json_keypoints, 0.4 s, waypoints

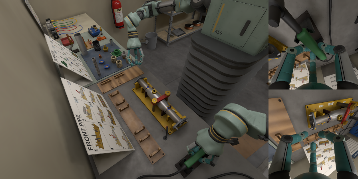R 434 -311 166, 22 46 -86, 53 68 50, 34, tips 0 -25 147, 22 12 146, -22 13 147. L 510 254 97, 26 2 -97, 4 100 3, 19, tips 0 23 146, 10 -10 144, -12 -9 144. Base. Camera 764 255 687, -30 -57 -76, -84 53 -7
{"right": {"points": [407.0, -365.9, 269.6, 419.5, -329.6, 152.8, 448.2, -292.2, 180.1], "thumb": [0.0, -25.1, 147.0], "index": [21.8, 12.3, 146.2], "middle": [-22.3, 12.6, 147.0]}, "left": {"points": [478.9, 252.4, 212.8, 510.7, 273.7, 97.4, 509.2, 235.0, 96.3], "thumb": [0.0, 23.0, 145.8], "index": [9.5, -9.8, 143.7], "middle": [-12.4, -9.1, 144.0]}, "base": [0.0, 0.0, 0.000]}

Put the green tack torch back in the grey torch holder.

{"right": {"points": [407.1, -366.1, 269.5, 419.7, -329.7, 152.7, 448.4, -292.5, 180.0], "index": [21.9, 12.4, 146.2], "middle": [-22.1, 12.4, 146.9]}, "left": {"points": [479.1, 252.6, 212.9, 510.8, 276.3, 97.5, 509.1, 232.9, 96.3], "thumb": [0.0, 26.4, 145.9], "index": [12.0, -11.4, 143.8], "middle": [-15.0, -10.6, 144.1]}}
